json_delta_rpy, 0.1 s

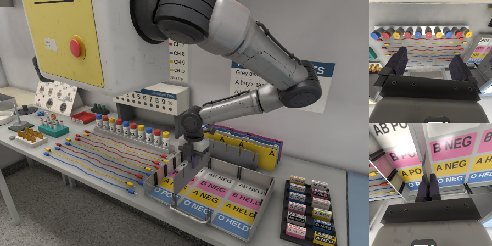R 252 -98 112, 0 0 -100, 9 -100 0, 4. L 393 369 310, 6 -6 -100, -6 -100 5, 94. Base. Camera -354 -528 609, 72 56 -41, 61 -79 -1

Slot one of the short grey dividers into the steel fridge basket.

{"right": {"position": {"x": 0.0, "y": 0.0, "z": -8.0}, "grip": 0.00}}
